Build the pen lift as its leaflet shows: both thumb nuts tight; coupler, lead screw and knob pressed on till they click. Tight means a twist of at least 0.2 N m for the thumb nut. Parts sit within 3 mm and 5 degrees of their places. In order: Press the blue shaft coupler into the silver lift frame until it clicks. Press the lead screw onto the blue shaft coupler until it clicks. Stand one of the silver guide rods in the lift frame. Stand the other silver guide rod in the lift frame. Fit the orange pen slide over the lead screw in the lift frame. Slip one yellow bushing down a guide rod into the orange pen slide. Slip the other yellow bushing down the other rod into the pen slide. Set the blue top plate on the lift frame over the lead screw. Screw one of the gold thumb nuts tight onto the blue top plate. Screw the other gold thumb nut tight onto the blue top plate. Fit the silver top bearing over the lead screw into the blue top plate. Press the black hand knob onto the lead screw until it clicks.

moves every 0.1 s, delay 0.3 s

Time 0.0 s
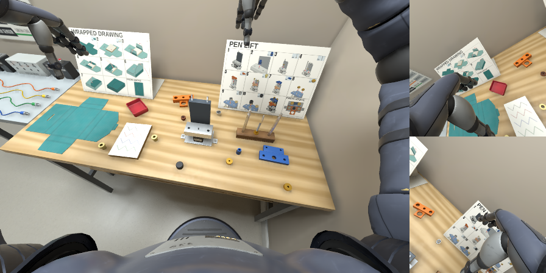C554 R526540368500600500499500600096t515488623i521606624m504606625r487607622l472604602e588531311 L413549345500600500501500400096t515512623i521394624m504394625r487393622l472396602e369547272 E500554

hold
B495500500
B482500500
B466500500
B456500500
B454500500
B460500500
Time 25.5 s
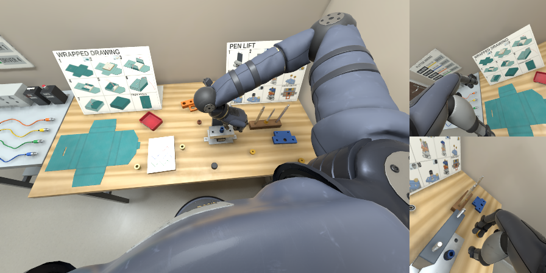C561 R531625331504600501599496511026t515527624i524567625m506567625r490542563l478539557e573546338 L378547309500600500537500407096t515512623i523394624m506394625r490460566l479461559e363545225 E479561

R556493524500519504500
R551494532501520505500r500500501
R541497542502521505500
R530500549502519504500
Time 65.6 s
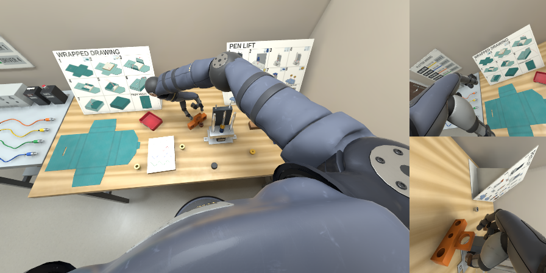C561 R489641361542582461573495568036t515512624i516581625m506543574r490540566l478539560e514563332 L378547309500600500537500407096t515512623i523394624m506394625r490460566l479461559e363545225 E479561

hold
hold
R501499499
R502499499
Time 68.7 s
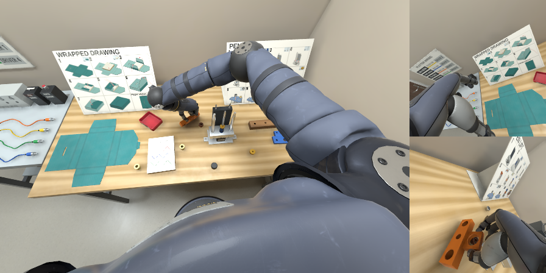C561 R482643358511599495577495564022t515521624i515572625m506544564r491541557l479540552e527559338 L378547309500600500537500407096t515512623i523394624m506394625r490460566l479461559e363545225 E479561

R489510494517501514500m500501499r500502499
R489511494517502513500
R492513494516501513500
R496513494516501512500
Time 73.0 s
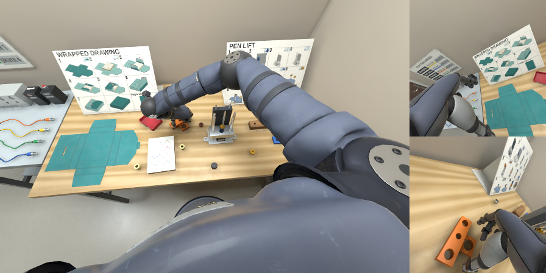C561 R472648355502600502580497561075t515494625i521601626m505567618r490540566l479539560e521564335 L378547309500600500537500407096t515512623i523394624m506394625r490460566l479461559e363545225 E479561

hold
Rt500509501i500492501m500490500
Rt500516501i500488501m500488500
Rt500515501i500487500m500488500
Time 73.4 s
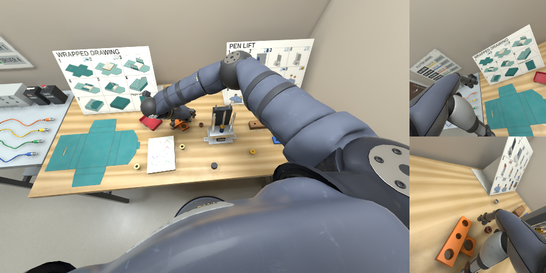C561 R472648355502600502580497561096t515488623i523606624m506605625r490540566l479539560e521564335 L378547309500600500537500407096t515512623i523394624m506394625r490460566l479461559e363545225 E479561

Rt500512500i501489500m500488500
Rt500505500i501488500m500488500
Rt500506500i500495500m500495500
Rt500505500i500495500m500496500
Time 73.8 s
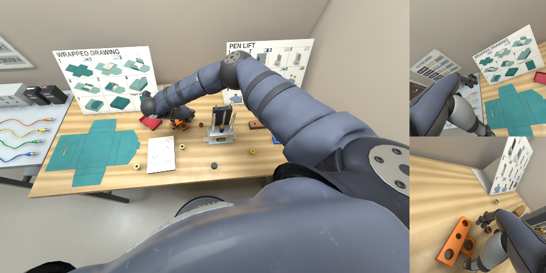C561 R472648355502600502580497561074t515504625i523592625m506593625r490540566l479539560e521564335 L378547309500600500537500407096t515512623i523394624m506394625r490460566l479461559e363545225 E479561

Rt500507500m500497500l500500499
R501505500t500502500m500497500l501500500
R501514501500501499500t500507500i500496500m500496500r500500499l500500499
R501520501t500499500i499500500m501500500r499500500l501500500
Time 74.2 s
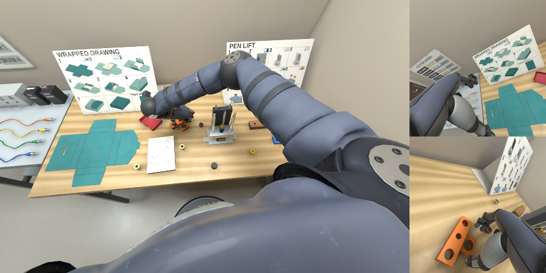C561 R472648355502600502580497561057t515511625i524583625m506583625r490540566l478539560e521564335 L378547309500600500537500407096t515512623i523394624m506394625r490460566l479461559e363545225 E479561

R500520500i500501500
R500514500r500500501
R500505500m500501500
R501501500
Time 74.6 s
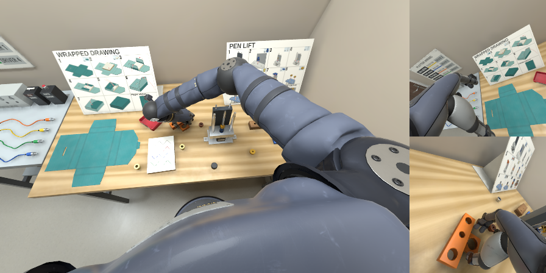C561 R472655355503600502580496560051t515515625i523580626m506581625r490540566l479539559e519567333 L378547309500600500537500407096t515512623i523394624m506394625r490460566l479461559e363545225 E479561

hold
R500500500
Rt501508500i497492500m497493501
Ri498494501m497494502
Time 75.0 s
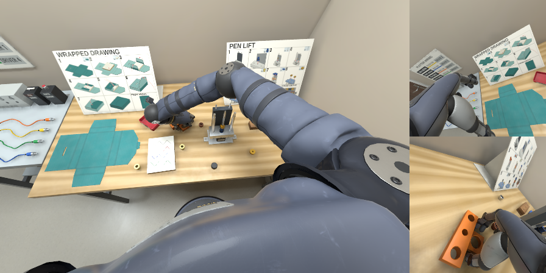C561 R472657355503600502580496560054t515513624i524582626m507582625r490540566l479539559e518569333 L378547309500600500537500407096t515512623i523394624m506394625r490460566l479461559e363545225 E479561

Rt501507500i499494501m498494501
Ri500494501m500492500
Ri500492500m500491499
Rt500503499i499491499m500492499
Rt500506499i499489498m500491499
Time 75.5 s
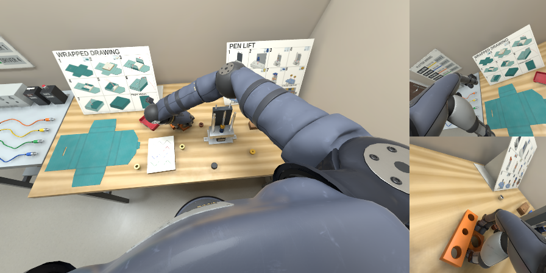C561 R472657355503600502580496560042t516519625i522576626m504576627r490540566l479539559e518569332 L378547309500600500537500407096t515512623i523394624m506394625r490460566l479461559e363545225 E479561

Rt500510498i499488497m500491498
Rt500515498i499488497m500490498
Rt501520497i499488497m500491497
Rt501524496
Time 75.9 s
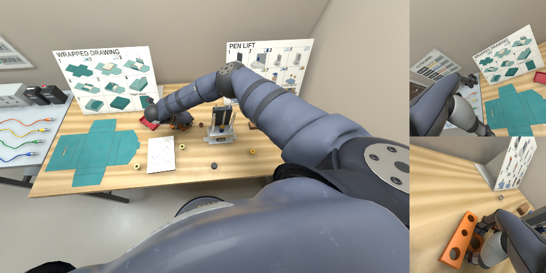C561 R472657355503600502580496560038t516516625i521569627m504570627r490540566l479539559e518569332 L378547309500600500537500407096t515512623i523394624m506394625r490460566l479461559e363545225 E479561

hold
hold
R502484499500501500500t498507499
R505466498500503500500t498511499
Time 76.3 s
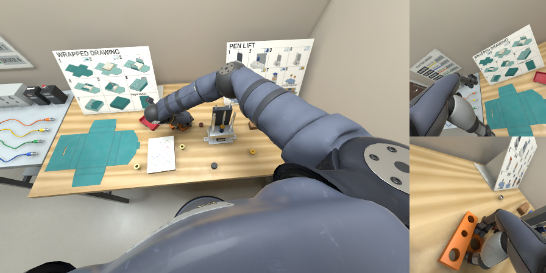C561 R472657355503600502580496560037t516516625i521567626m503568627r490540566l479539559e518569333 L378547309500600500537500407096t515512623i523394624m506394625r490460566l479461559e363545225 E479561

R509452496501505501500t498515498
R512444493501506501500t500523496
R513439493501506500500t501527495
R513438493500507500500t502528494
